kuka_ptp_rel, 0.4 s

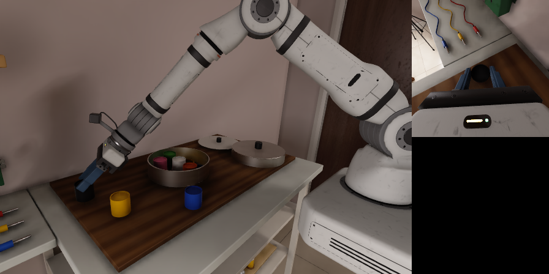R joints -40 49 89 -92 -21 -110, 573 536 60, 24 67 -70, 94 -34 -1, 44. Torso joints 463. Camera -18 667 357, 70 -65 -30, -67 -74 4

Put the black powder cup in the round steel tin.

PTP_REL {A1 0.04, A2 -0.65, A3 0.24, A4 -1.10, A5 -0.04, A6 1.15}
GRIP(33.0)
